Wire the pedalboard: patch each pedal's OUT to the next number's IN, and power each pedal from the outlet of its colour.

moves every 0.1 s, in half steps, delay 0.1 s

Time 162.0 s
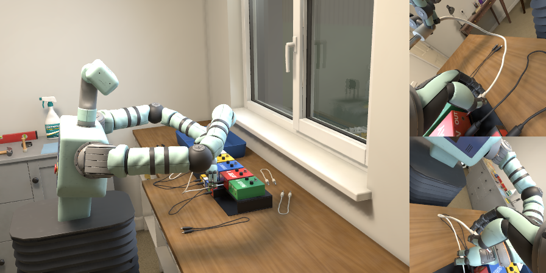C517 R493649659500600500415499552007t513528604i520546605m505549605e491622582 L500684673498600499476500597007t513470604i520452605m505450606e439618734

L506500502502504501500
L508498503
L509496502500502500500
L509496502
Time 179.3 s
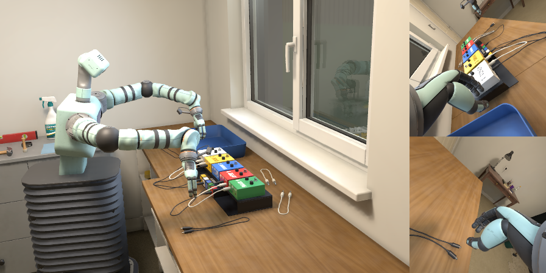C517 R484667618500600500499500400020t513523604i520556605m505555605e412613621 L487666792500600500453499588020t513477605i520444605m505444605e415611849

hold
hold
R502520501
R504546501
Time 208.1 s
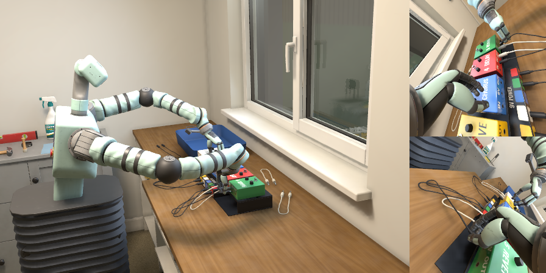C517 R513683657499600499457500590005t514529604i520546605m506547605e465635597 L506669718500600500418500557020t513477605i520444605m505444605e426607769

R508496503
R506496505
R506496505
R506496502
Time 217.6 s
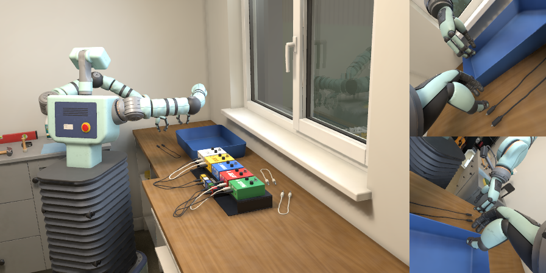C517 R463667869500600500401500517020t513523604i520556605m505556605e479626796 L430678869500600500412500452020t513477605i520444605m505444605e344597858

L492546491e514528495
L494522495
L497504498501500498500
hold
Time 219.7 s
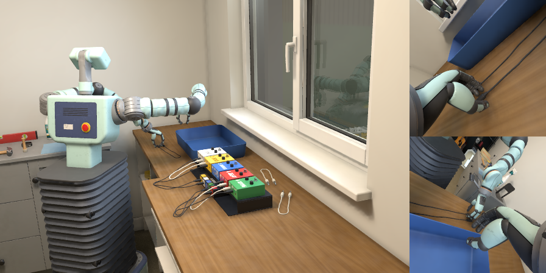C517 R463667869500600500402500517020t513523604i520556605m505556605e479626796 L422702874500600500413500451020t513477605i520444605m505444605e342613862

hold
L497498498
hold
hold
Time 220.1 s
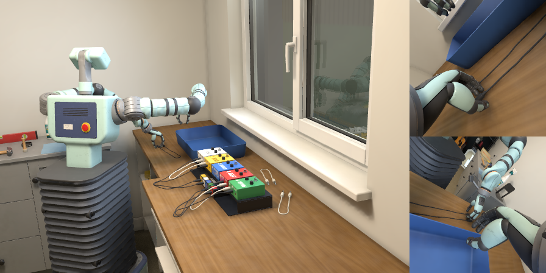C517 R463667869500600500402500517020t513523604i520556605m505556605e479626796 L422702874500600500413500451020t513477605i520444605m505445605e342613862

hold
Lt500497500i500503500m500503500
Lt500495500i500505500m500505500
Li500505500
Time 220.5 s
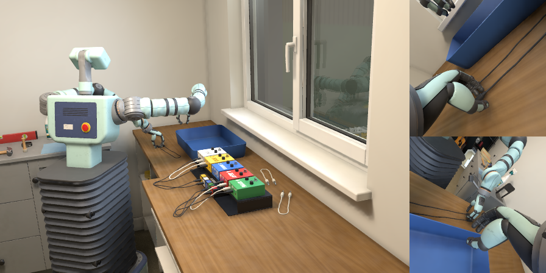C517 R463667869500600500402500517020t513523604i520556605m505556605e479626796 L422702874500600500413500451018t513476605i520446605m505446605e342613862

Lt500494500i500506500m500505500
Lt500494500i500506500m501505500
Lt500494500i500506500m501505500
Lt500499500i500506500m500500499
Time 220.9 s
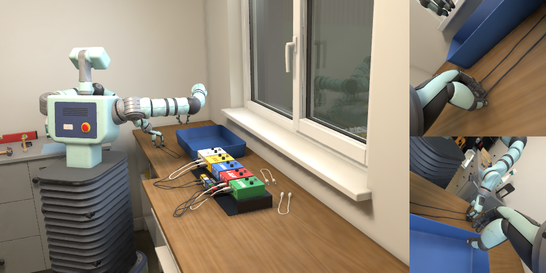C517 R463667869500600500402500517020t513523604i520556605m505556605e479626796 L422702874500600500413500451008t513472605i520453606m506451606e342613862

Lt500493498i499503499m499503499
Lt501486495i498505497m499506497
Lt502479492i497508496m499509496
L496496499t503478491i498509496m500510495
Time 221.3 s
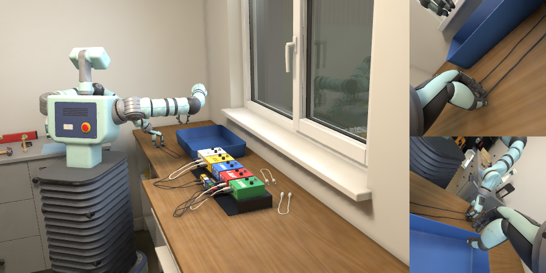C517 R463667869500600500402500517020t513523604i520556605m505556605e479626796 L422702874500600500413500451006t512471605i520454606m505452606e342613862

L494476498i498510496
R494498498500498500500 L489456491
R480506497500492500500 L465454470
R460518497500484500500 L440460454
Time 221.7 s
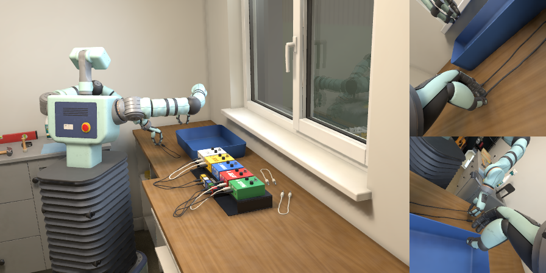C517 R462667869499600500401499516020t513523604i520556605m505556605e479626796 L420696872500600500413500451005t513470605i520453606m506452605e340609863

R441532498501474498500 L428466447
R428540498501466498500 L428470447
R424544497500462500500 L443478456
R422546496500462500500 L459484468
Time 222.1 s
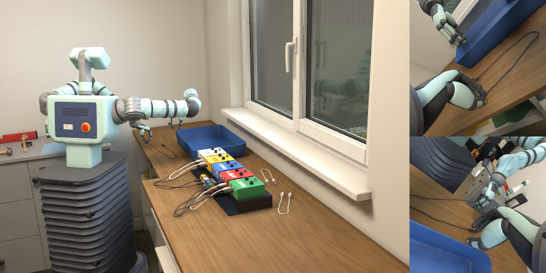C517 R449675869500600500400500494020t513523604i520556605m505556605e476630800 L406690861501600501413501451005t513470605i520453606m507452605e329601868

R424544497500464500500 L478490483
R431540497500468500500
R446530498500474500500 L497498498
R461520498500482500500
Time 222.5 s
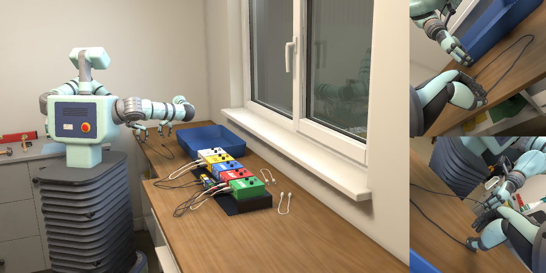C517 R433686869500600500406500467020t513523604i520556605m505556605e469639809 L402689858500600500413500451005t513470605i520453606m507452605e326600869

R480508497
R492500497500498500500
R497496498
hold
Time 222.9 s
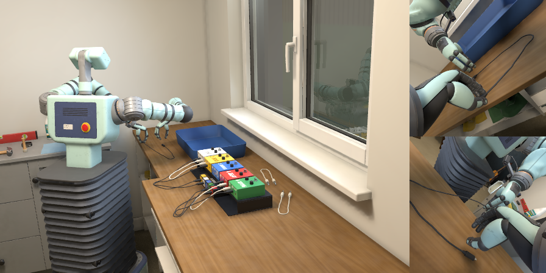C517 R430687869500600500407500463020t513523604i520556605m505556605e468640810 L402689858500600500413500451005t513470605i520453606m507452605e326600869

hold
hold
R497508513500494500500
R498522529500488500500
R497534540501482498500
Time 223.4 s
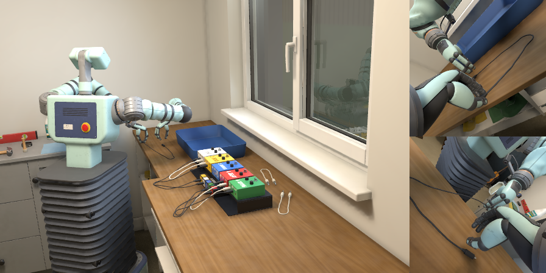C517 R430689871499600500408499460020t513523604i520556605m505556605e466640811 L402689858500600500413500451005t513470605i520453606m507452605e326600869

R496542545501480498500
R495542529501486498500
R497536510
R498526499
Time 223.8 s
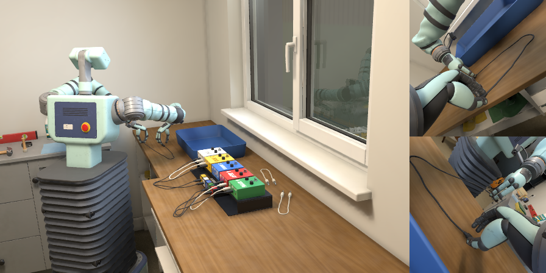C517 R430699879500600500413500450020t513523604i520556605m505556605e455643821 L402689859500600500413500451005t513470605i520453606m507452605e326600869

R500516497
R498506499
hold
hold
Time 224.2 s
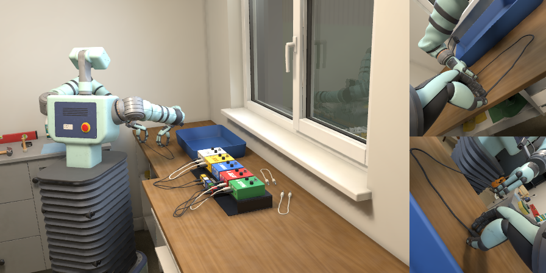C517 R430702878500600500413500450020t513523604i520556605m505556605e453645822 L402688858500600500413500451005t513470605i520453606m507452605e326599869

Rt500504500i500495500m500495500
hold
Rt500504500i500494500m500495500
Rt500504500i500493500m500495500
Rt500504500i500493499m500495500
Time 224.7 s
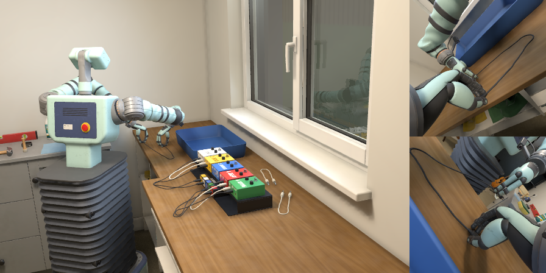C517 R430702879500600500413500450013t513526604i520553606m505551605e453645822 L402689858500600500413500451005t513470605i520453606m507452605e326600869

Rt500504500i499492499m500495500
Rt499499500i499493499m500500499
Rt500504499i499498499m500498499
Rt501512496i499495498m499495497
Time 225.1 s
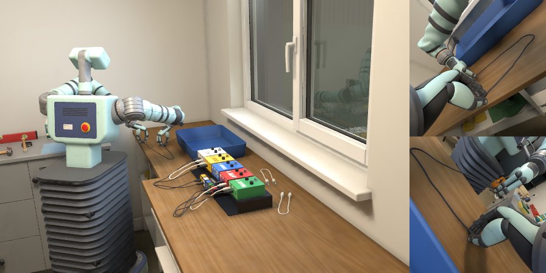C517 R430702879500600500413500450007t513527605i520547606m505548606e453645822 L402689858500600500413500451005t513470605i520453606m507452605e326600869

Rt502519493i498493497m499491496
Rt502520492i498492497
Rm500491496 L498496499
R500486497i498491496 L498482499
